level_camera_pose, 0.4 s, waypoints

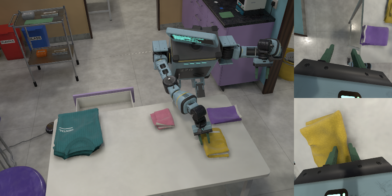R 292 1350 1141, 23 93 -28, -97 21 -7, 34. L 696 1144 1500, -1 93 -37, -100 0 3, 55. Base. Camera 2172, -3 65 76, 100 5 0
R573837535523593472403521493034 L674786625499593463400500503055 B500500500

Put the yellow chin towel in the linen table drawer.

R574838535523593472403522493026
